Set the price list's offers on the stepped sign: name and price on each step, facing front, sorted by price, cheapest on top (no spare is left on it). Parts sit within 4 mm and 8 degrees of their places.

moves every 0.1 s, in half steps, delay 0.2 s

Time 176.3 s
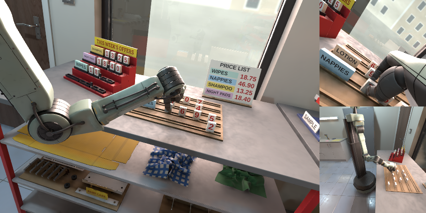C527 R524592434510594533527466590001t519542649i521572650m508553589r487548579e438579361

R479430515497504501500i501494499m500500496r500500497
R461424527499506502500t500507498m500500496r500500497
R444426537499508502500m500500496r500500497
R427438546497510501500
R418454548497512501500t501507498m500501497r500501497
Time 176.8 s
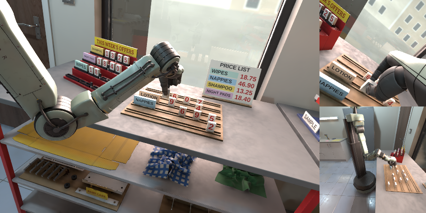C527 R517575438511594532531467589000t519543649i522570650m508552582r487549573e440577364

R410470550497512503500
R407482548497512503500
R405492548497512501500m500500499r500502499
R404500549499512502500
R404506549498512504500
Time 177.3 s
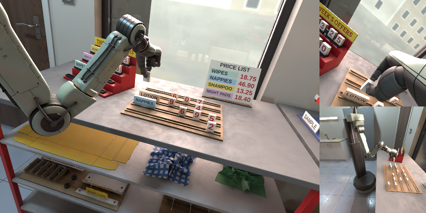C527 R494565452513595527542470586000t519543649i522570650m508553578r487550570e431579370

R405510548497512503500
R407514548497510501500
R408516551499510502500
R409518554499510502500
R412520552497508501500
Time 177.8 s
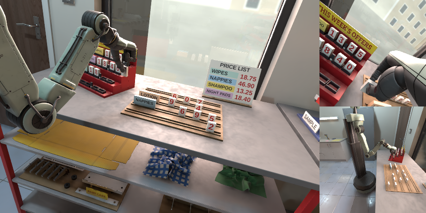C527 R468568465514596523552473581000t519543649i522570650m508553578r487551569e419581372

R422520548499508502500
R435518543499506502500
R452512532
R468506521
R484504508
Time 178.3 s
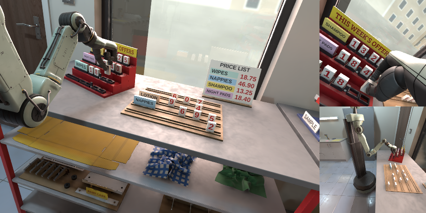C527 R446573479515597521559474577000t519543649i522570650m508553578r487551569e411581376

hold
R500500500
hold
R500502500500502500500
R501516498501504503500
